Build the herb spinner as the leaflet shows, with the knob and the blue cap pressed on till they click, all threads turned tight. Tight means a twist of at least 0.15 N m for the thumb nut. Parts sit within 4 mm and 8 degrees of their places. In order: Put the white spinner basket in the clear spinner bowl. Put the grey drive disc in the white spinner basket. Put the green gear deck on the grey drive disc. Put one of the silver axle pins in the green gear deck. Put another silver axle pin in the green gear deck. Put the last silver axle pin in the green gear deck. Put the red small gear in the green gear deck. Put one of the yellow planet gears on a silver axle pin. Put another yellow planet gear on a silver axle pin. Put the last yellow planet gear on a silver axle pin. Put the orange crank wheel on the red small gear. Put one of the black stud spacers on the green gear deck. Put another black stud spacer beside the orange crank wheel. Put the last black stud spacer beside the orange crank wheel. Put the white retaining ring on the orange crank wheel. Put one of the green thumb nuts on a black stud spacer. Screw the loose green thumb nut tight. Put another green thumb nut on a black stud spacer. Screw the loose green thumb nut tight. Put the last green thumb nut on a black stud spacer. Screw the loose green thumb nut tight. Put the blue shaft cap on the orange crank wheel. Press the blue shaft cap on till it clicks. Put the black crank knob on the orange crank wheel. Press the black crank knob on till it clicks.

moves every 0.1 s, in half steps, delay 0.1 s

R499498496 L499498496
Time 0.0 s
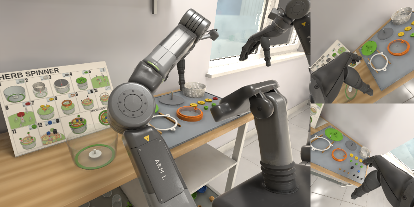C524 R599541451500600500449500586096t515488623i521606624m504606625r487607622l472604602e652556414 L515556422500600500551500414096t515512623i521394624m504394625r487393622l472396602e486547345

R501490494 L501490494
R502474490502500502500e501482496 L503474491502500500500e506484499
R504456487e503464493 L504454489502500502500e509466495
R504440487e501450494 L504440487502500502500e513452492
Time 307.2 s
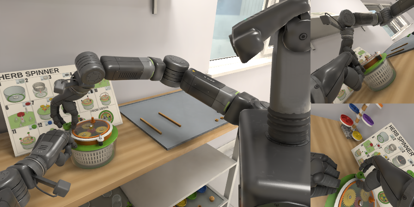C524 R428585394500600501401500517031t515524624i524569625m506570625r490541564l479539558e519550434 L439594375512564576490577437000t521456580i517449625m506456574r490460566l478461560e461569256

R500500502498398500500r500499502
R500498500500398500500e483540493
R500500500500400500500 L502508500
R500498500500400500500 Li500502499
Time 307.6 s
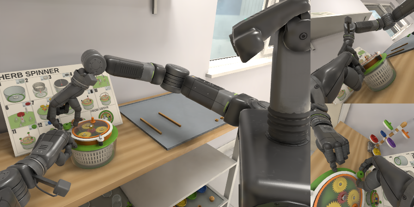C524 R428585395501600500414501449031t515524624i524569625m506570625r490540566l478539560e517558433 L439594376512564576490577437000t521456580i517450625m506456574r490460566l478461560e461569256

R502500500498404500500
R502498498500420502500
R502498498500436502500 Li500501499
R502498500500454502500 L502506500
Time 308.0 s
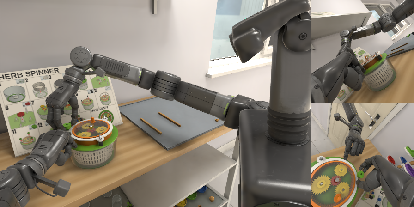C524 R428585395500600500454500411031t515524624i524569625m506570625r490540566l478539560e509559423 L439594376512564576490577437000t521456580i517450625m506456574r490460566l478461560e461569256

R504500499500474500500 Li500501499
Li500501499
Li500501499
Li500501499
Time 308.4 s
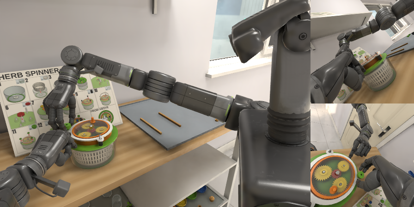C524 R428585394500600499474500403031t515524624i524569625m506570625r490540566l478539560e504556412 L439594375512564576490577437000t521456580i517450625m506456574r490460566l478461560e462569256

hold
hold
R504498499500502500500t500504500i500496500m500497500
Ri500495500m500496500
R504498499500504500500t500504500i500495500 Li500500499
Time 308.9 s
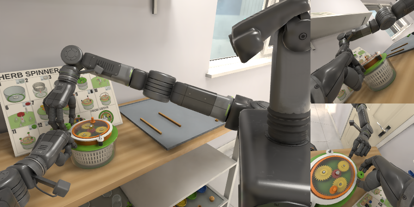C524 R428585394500600500473500404025t515527624i524566625m506567625r490540566l478539560e504556412 L439594375512564576490577437000t521456580i517450625m506456574r490460566l478461560e462569256

R504498497500506500500t500503500i500495500m500496500
R504498499500510500500t500503500i500495500m500496500
R502500502500516502500t500499501i500494500m500496501
R502500502500532502500t500498500i500500499m500496500e523508555
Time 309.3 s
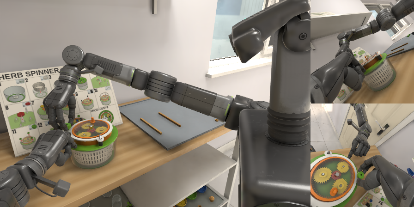C524 R428585394500600500467500406020t515528625i524562626m506563625r490540566l478539560e506558417 L439594375512564576490577437000t521456580i517450625m506456574r490460566l478461560e462569256

R504500501500550500500t501511497i499494498m500497498r500500499l501500499
R505500503500574500500t502523493i498489496m500492496r500500497l501500497
R502498502500592500500t503530488i497484494m499487493
R502498502498602500500t504528489m499486493r500500497l500500497e547480555
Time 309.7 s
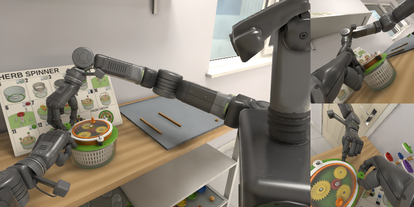C524 R428585394500600501434501425016t514531624i524561625m506563625r490540564l479539558e512559428 L439594375512564576490577437000t521456580i517449625m506456574r490460566l478461560e462569256

R502498500498602502500t504528489i497484494m500485493r500500497 L502508502
R502498500498604502500r500500497l501500498
R502498500500606500500r500500497l501501498
R502498500500608500500e486450464 L502506500
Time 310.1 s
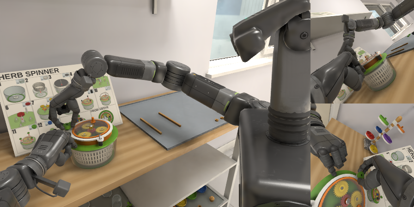C524 R428585394500600500400500496015t513531624i525559625m507562625r491540560l479540554e519551435 L439594375512564576490577437000t521456580i517449625m506456574r490460566l478461560e462569256

R502498500500614500500t506528489r500501497l500500498
R502498500498618500500
R500498500498618500500t507528488l500501498e449472407
R500498500500620500500
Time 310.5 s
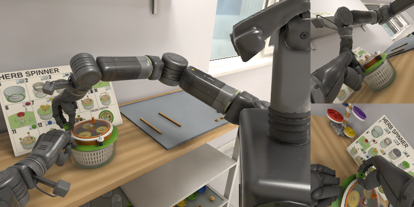C524 R428585394500600500420500560015t513531624i525559625m507562625r491540558l479540553e515545426 L439594375512564576490577437000t521456580i517449625m506456574r490460566l478461560e462569256

R502498500500618500500t508528488r499501499l500501499
R502498500500610500500 L502506502i500501499
R502498500500594500500 Li500501499
R502498500500574500500r500502499l500501499 Li500501499
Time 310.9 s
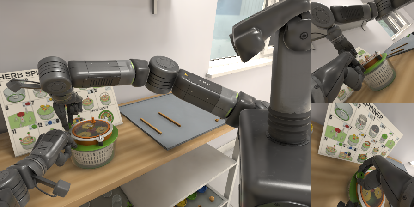C524 R428585394500600500486500599015t514531624i525559625m507562625r490541557l479541551e505544405 L439594375512564576490577437000t521456580i517449625m506456574r490460566l478461560e461569256

R504498499500544500500 Li500501499
hold
R504498501498504500500
hold
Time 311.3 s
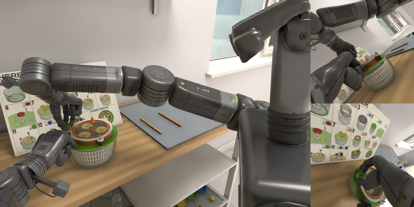C524 R428585394499600500513500599015t514531624i525559625m507562625r490543556l478542551e501548390 L439594375512564576490577437000t521456580i517449625m506456574r490460566l478461560e462569256

hold
R504498499500498498500t504516495i497491497m499492497
R504498501500492500500t500502500i500499500m500499500
R504498501500476500500t500499500i500501500m500501500 Li500502499
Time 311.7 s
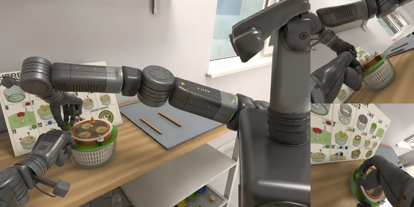C524 R428585394500600500512500599016t515531624i525560625m507563625r490543556l478542551e501548389 L439594375512564576490577437000t521456580i517449625m506456574r490460566l478461560e462569256

R504498501500456500500t500499500i500501500m500501500e516478566
R502498502500430500500t500499499i500501499m500502499
R502498502500408500500t499498499i500502499m500502499
R504498501498398500500t499494500i500508500m500506500r500499502l500499501e544488611
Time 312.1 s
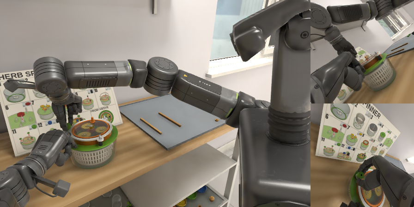C524 R428585394500600501476499597021t515528624i525563625m507565625r490543556l478542551e504544402 L439594375512564576490577437000t521456580i517449625m506456574r490460566l478461560e462569256

R504498501498394500500i499509500m500504501r500498506l501498505
R504498499498394500500t500497501i499505500m500503501r500499505l500498504e547508594
R502498500498394500500r500499503l501498504
R502498502500394500500t501501500i499499500r500500502l501498503
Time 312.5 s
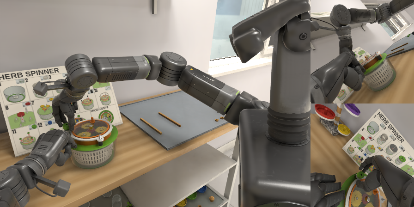C524 R428585394500600500417500556032t514523624i524571625m507569625r490541561l478540555e513544423 L439594375512564576490577437000t521456580i517449625m506456574r490460566l478461560e461569256

R502498502500394500500r500500502l501499503e529538556
R500498502498396500500r500500502 Li500501499
R500496502498398500500r500500502 Li500501499
R500500502498400500500r500500502l500500501
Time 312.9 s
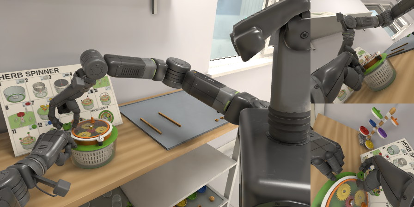C524 R428585394501600500401501486031t515524624i524570625m507570625r490541564l479539558e520550434 L439594375512564576490577437000t521456580i517450625m506456574r490460566l478461560e462569256

R500500502498398502500l500500501 L502508500
R500500500500398502500r500499501
R502498500500402502500r500499501
R502498498500414500500 Li500501499
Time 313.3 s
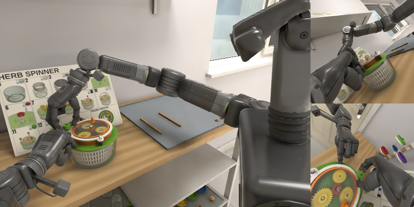C524 R428585394500600500433500426031t515524624i524570625m507570625r490540565l479538559e515559432 L439594375512564576490577437000t521456580i517450625m506456574r490460566l478461560e462569256

R502500500500432500500 L502506502i500501499
R502498500502448500500 Li500501499
R504498501502470502500
R504498499500488502500
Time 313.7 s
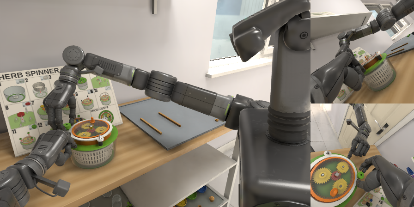C524 R428585394500600500473500404031t515524624i524570625m507570625r490540566l479538559e504556413 L439594375512564576490577437000t521456580i517449625m506456574r490460566l478461560e462569256

R505500505500498500500 L504506501
Li500501499
R504498499
hold
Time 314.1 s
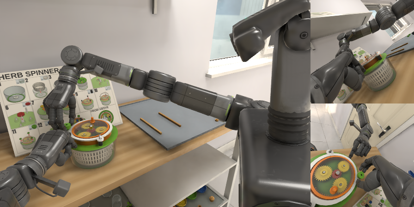C524 R428585394500600500474500404031t515524624i524570625m507570625r490540566l479538559e504556412 L439594375512564576490577437000t521456580i517449625m506456574r490460566l478461560e462569256

hold
hold
R502498500t500504500i500496500m499495500
R502498500500502500500
R502498498500504500500i500496500m500495500
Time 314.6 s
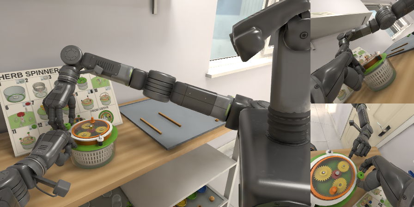C524 R427585394500600500473500404027t515526624i524568625m506567625r490540566l479538559e504556411 L439594375512564576490577437000t521456580i517449625m506456574r490460566l478461560e462569256

R504500499500506500500t500503500i500496500m500495500
R504500499500510502500t500503500i500496500m500495500
R504498501500516500500t500498500i500496500m500495500
R502498502500532500500t500498500i500496500m500494500e524508553
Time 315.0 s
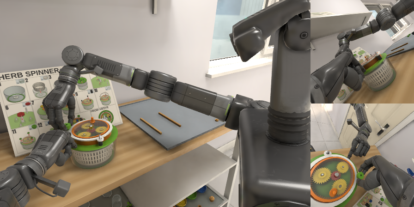C524 R427585394500600500467500406020t515527624i524563625m506561626r490540566l479538559e506557416 L439594375512564576490577437000t521456580i517449625m506456574r490460566l478461560e462569256

R502500502500550500500t501507498i500498499m500497498
R504500501500574500500t502519495i499493498m500493496r500501498l500501498
R504498501498592500500t503529490i498489496m499488493r500500497l501500497 Li500501499
R504498499498602502500t504529489i498487495m499486493r500500497l501500497e547476557
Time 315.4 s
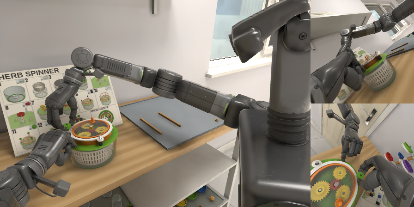C524 R427585394501600501427501431016t514530624i524561625m506560625r490541564l479539557e515558431 L439594375512564576490577437000t521456580i517449625m506456574r490460566l478461560e462569256

R504498497500602502500t504529489i497485494m499484492r500500497l501501497
R504496497500602500500r500500497l500500498
R502496498498604500500t505528489r500500497l500500498
R502498498500606500500t506529489r500500497l500500498e489452465 Li500500499
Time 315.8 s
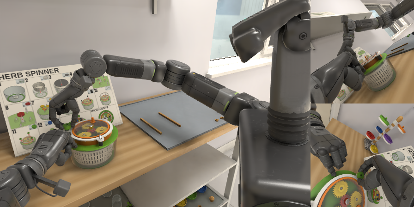C524 R428585394501600500400501495015t513530624i523561625m506559625r491540560l479539554e520550434 L439594375512564576489577437000t521456580i517450625m506456574r490460566l478461560e462569256

R502498498500610500500
R502498498502616500500r499501498l500501498 Li500499500
R500498498502620500500e452470402 Li500499500
R500496498502620500500
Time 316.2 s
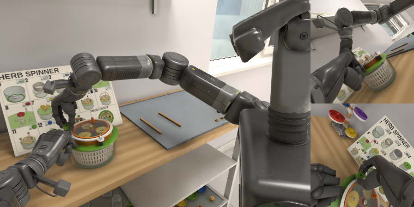C524 R428585394500600499425501567015t514530624i523561625m506559625r490541558l479540552e513543421 L439594375512564576490577437000t521456580i517450625m506456574r490460566l478461560e462569256

R500496498502616500500m499485493r500501499l500501499
R500496500502608500500
R502496500502594500500 L502508502i500499500
R502498500502578500500r500501499l500501500
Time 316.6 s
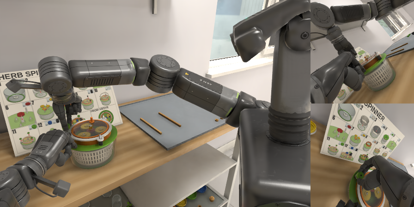C524 R427585394500600500483500598015t514530624i523561625m507559625r490542557l478541551e505543405 L439594375512564576490577437000t521456580i517449625m506456574r490460566l478461560e462569256

R504498501500550500500 L503506504
R504498501500524500500 L503506504
Li500500499
hold
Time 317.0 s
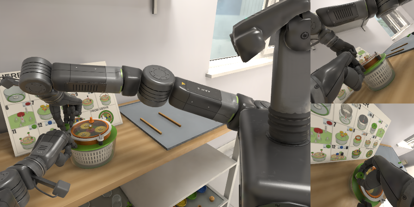C524 R427585394500600500513500599015t514530624i523561625m507559625r490542556l478542551e501548388 L439594375512564576490577437000t521456580i517449625m506456574r490460566l478461560e462569256

Li500500499
Rt504521493i499490496m499489495
R504498501500498500500t501506499i500497499m500497499
R504498501500492500500t500499500i500501500m500501500 Li500501499
R502498502500474500500t500499500i499501500m500501500 Li500501499
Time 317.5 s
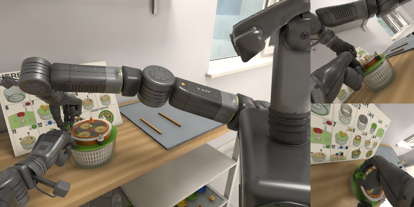C524 R427585394500600500512500599017t514529624i524562625m507560626r490542556l478542551e501548390 L439594375512564576490577437000t521456580i517449625m506456574r490460566l478461560e462569256

R502498502500452500500t499499500i499502500m500502500 Li500501499
R502498502500428500500t500498500i500502500m500502500 Li500501499
R504498501498410500500t500494500i500506500m500508500r500499502l500499501 Li500501499
R504498501498398500500i501506500m500510499r500500504l501498503
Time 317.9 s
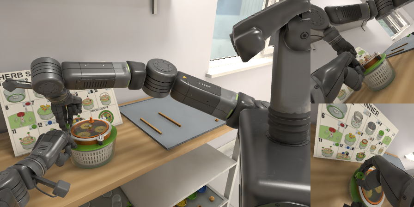C524 R427585394500600500474499596022t514526624i523565625m507563626r490542556l478542551e506544408 L439594375512564576490577437000t521456580i517449625m506456574r490460566l478461560e462569256

R504496499500392500500t500498500i501504500m500507499r500499503l501498506
R502498500500390500500m500502500r500499506l500500504e547514594
R502498500500388500500t501501500l500500502
R502498502498388500500r500499505l500500502 Li500501499
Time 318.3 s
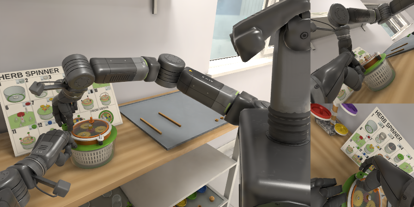C524 R427585394500600500420500560033t514523624i524570625m507571625r490541561l478540556e513545423 L439594375512564576490577437000t521456580i517449625m506456574r490460566l478461560e462569256

R502500502498390500500r500500502e529538554 Li500501499
R502500502498394500500r500500502l500500502 Li500501499
R500498502500396500500 Li500501499
R500500502500398500500
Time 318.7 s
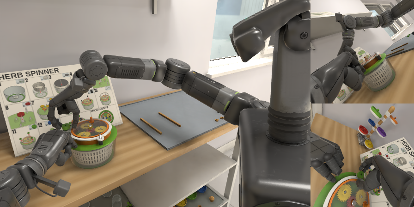C524 R428585394500600500401500488032t515523624i524570625m507570625r490540566l478540558e519552434 L439594375512564576490577437000t521456580i517449625m506456574r490460566l478461560e462569256

R500500500500398500500l501499501
R502500500498402500500
R502498500498414502500
R502498500500434502500
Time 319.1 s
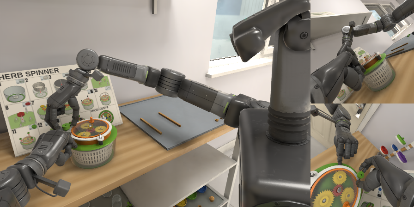C524 R428585394501600500432500427032t515523624i524570625m507570625r490540566l479539559e514559430 L439594376512564576490577437000t521456580i517449625m506456574r490460566l478461560e462569256

R504498497500464502500 Li500501499
Li500501499
Li500501499
Li500501499
